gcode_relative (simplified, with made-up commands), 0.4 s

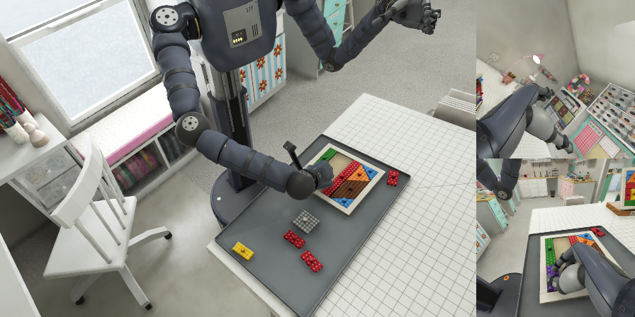R 502 -29 37, -60 12 -79, 20 98 -1, 2, tips 16 33 124, 16 56 126, 7 44 68, -10 41 60, -21 40 55. L 510 223 433, 31 -95 5, -91 -31 -29, 96, tips 15 12 123, 21 -106 124, 4 -106 125, -13 -107 122, -28 -104 102. Camera 957 -444 794, -63 26 -74, 51 85 -14

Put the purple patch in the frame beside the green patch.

T1 G91 G1 X-2.2 Y-0.3 Z-5.1 A0.0 B0.0 C0.0 S0.0
